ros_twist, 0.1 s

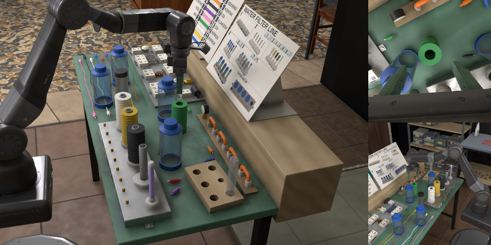R 650 161 202, 0 0 -100, -27 -96 0, 79. Base. Camera 330 -1165 957, 21 80 -56, 97 -23 2

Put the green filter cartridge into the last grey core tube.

twist: {linear: {x: -0.006, y: -0.005, z: -0.082}, angular: {x: 0.00, y: 0.00, z: 0.00}}
gripper: {position: 0.079}
cmd_vel: {linear: {x: 0.000, y: 0.000}, angular: {z: 0.00}}
